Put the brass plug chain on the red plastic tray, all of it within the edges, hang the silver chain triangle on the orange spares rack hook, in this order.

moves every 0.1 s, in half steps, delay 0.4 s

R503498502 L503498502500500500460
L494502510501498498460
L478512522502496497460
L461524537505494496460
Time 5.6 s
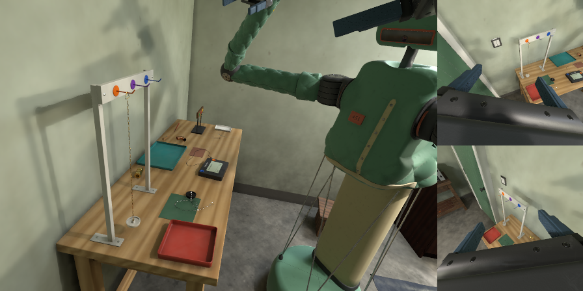C526 R511481481432544441429481568110e525548595 L531491328416542533549536579110e658561287

L445534554506490494460
L435540562507488492471
L434540564507490492500
L434540564507490492500
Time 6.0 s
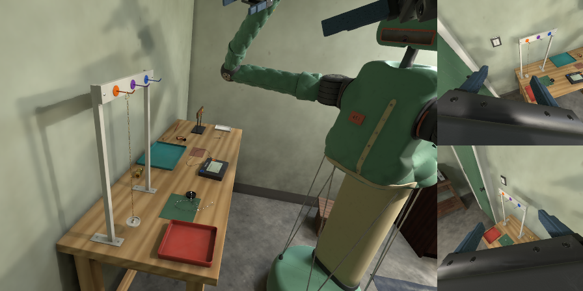C526 R512481481432544441429481568110e525548595 L527493331416543532548534581076e656561288

L435540562507488492500
R505496498 L435540562508488493500
L435540562508488493500
L435542562507488492500
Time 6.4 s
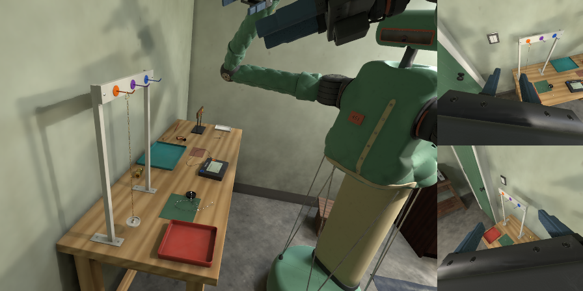C526 R511482481432544441429482568110e525548595 L512503344416547528544527586040e645563292

L438540561506488494500
L438540561507488492500
L437540559507488492500
L435542562507490492500
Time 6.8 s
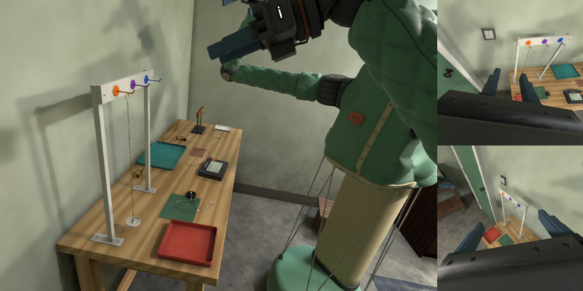C526 R511482481432544441429482568110e525548595 L497513358417550523537519591040e630564299

L435542562507490492500
L438540561508488493500
L438540561508488493500
L436540560507488492500
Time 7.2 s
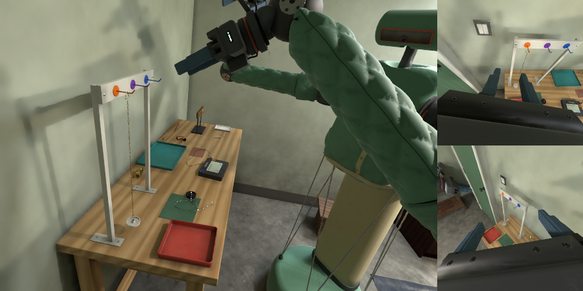C526 R511482481432544441429482568110e525548595 L481522372418554519530512595040e617565308

L436540560507488492500
L446534555506490494500
L461524540505492496500
L479512520
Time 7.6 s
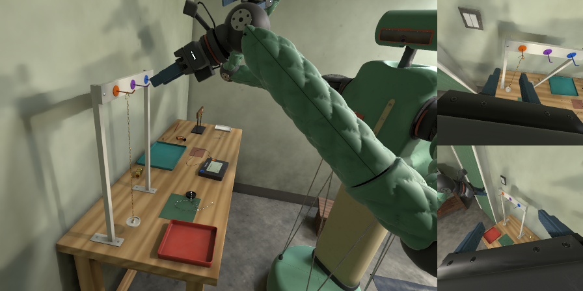C526 R511482481432544441429482568110e525548595 L466532386420558515522505597040e603567320

L496502507
hold
hold
hold
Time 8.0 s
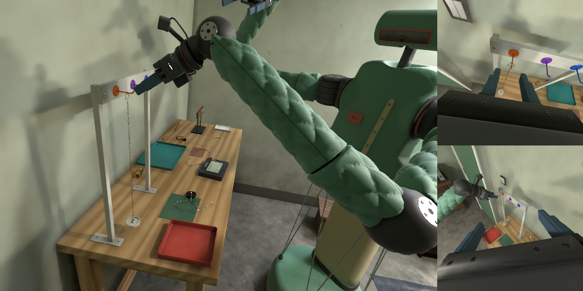C526 R511482481432544441429482568110e525547594 L455540397422562512516500599040e592567331

hold
L503496499
L506494497
R505496498 L506492497
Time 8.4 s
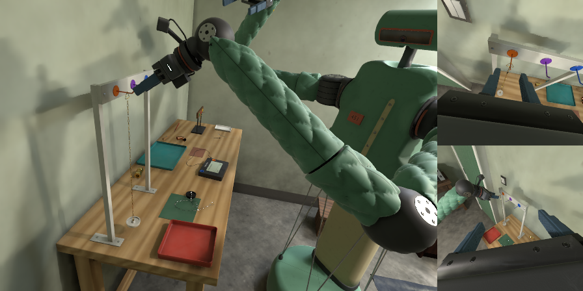C526 R512481481432544441429481568110e525547594 L454540397422562512516500599040e592567332

hold
hold
hold
L492508502500500500496
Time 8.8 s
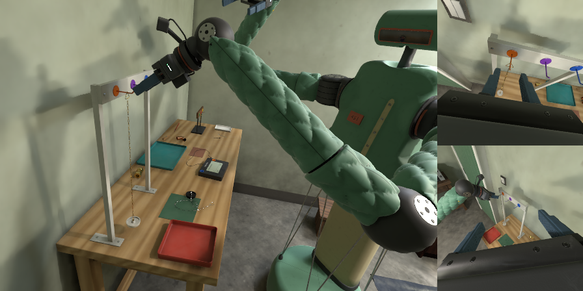C526 R511482481432544441429482568110e525547594 L454540397422562512515500599040e592567332

L480518503
R504496497 L473522503e481518530
L470522504
L474522506
L477520503
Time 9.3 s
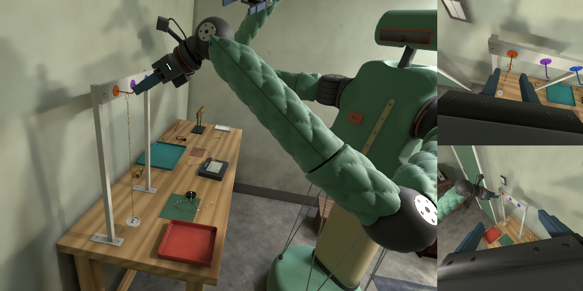C526 R511482481432544441429482568110e525547595 L454540397422562512515500599037e591567333

L490508501
hold
hold
L503496499500500500496
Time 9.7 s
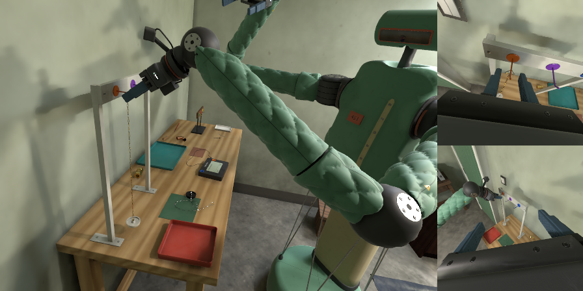C526 R511482481432544441429482568110e525547594 L447546398422562512515500599036e588570337

hold
L503498499500500500496
L504496500502500501496
L504496500502500501496
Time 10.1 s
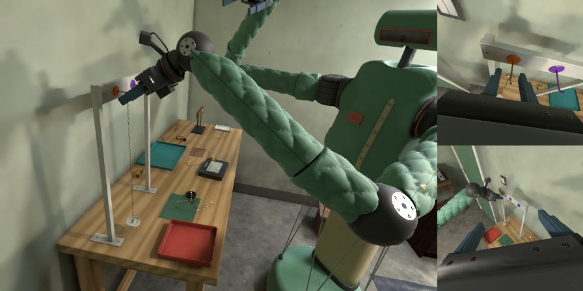C526 R511481481432544441429482568110e525547594 L445548398422562512515500599036e588570338

L505496498500500500496
L504496497500500500496
L503496499500500500496
L504496500500500500496
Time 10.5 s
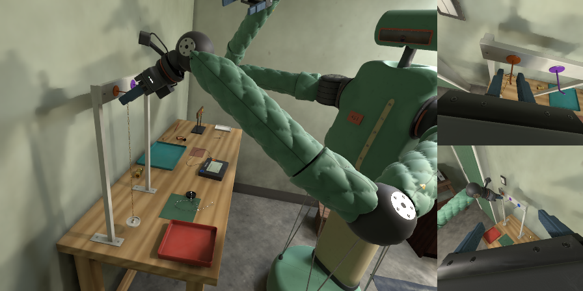C526 R511482481432544441429482568110e525547594 L445548398422562512515500599028e588570338

L504496500500500500496
hold
L503496499500500500496
hold
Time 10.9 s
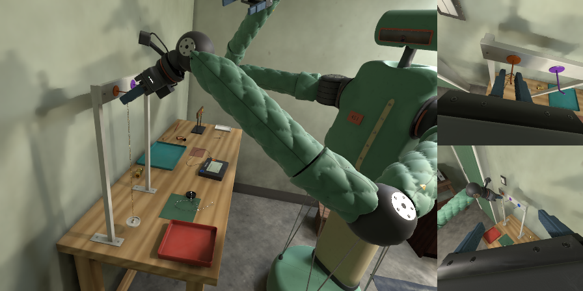C526 R511481481432544441429482568110e525547594 L445548398422562512515500599020e587570338

hold
hold
hold
hold
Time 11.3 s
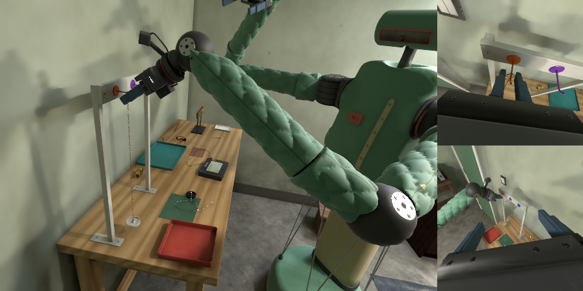C526 R511482481432544441429482568110e525547594 L445548398422562512515500599019e587570338

hold
L508494498
L513490498
L515486497
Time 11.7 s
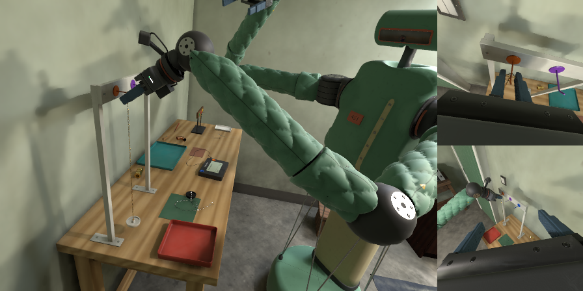C526 R511482481432544441429482568110e525547594 L445548398422562512515500599019e587570339

L515486497
L517488498
L517488498
L515486497
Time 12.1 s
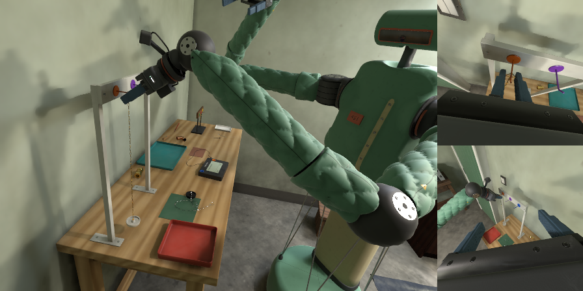C526 R511482481432544441429482568110e525547594 L446547398422562512515500599019e588570338

L515486497
L515486497
L518488496
L531486494
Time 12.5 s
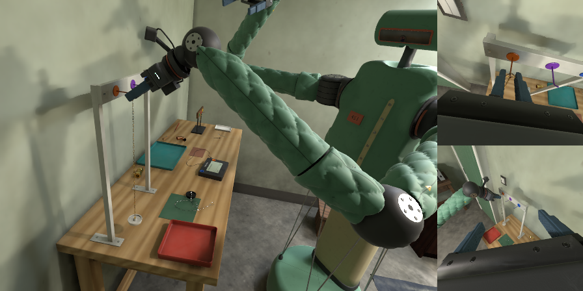C526 R511481481432544441429482568110e525547594 L448545398422562512515500599019e589569336

L542486491
L551488492
L552490490
L551492492499500497500
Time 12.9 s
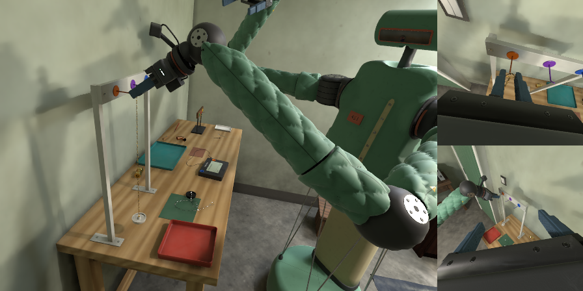C526 R511482481432544441429482568110e525547594 L451543397422562512515500599019e590569335

L546496491
L545496493
L546496491
L546498491501500498500
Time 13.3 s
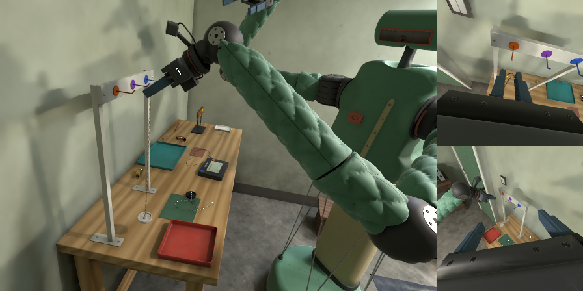C526 R511481481432544441429482568110e525547594 L461541396422562512515500599019e595570329

L545498493
L546498491499500497500
L546496491
L541496493
